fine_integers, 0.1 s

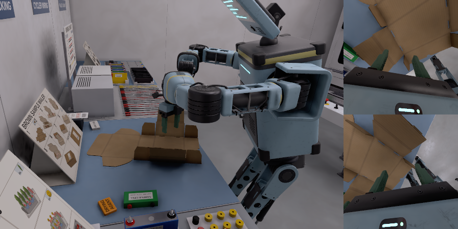R 378 -128 177, 0 -1 -100, -65 -76 0, 74. L 433 96 168, 0 0 -100, -66 -76 -1, 65. Base. Camera 414 1043 647, 2 -92 -40, -100 -4 5
37842,-12785,17651,29418,-10864,25,7397,43307,9557,16831,-29384,10976,-48,6498,0,0,0

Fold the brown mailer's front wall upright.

36543,-12687,17251,28474,-13138,18,7997,43307,8759,16231,-28434,13248,-54,6998,1,1,0
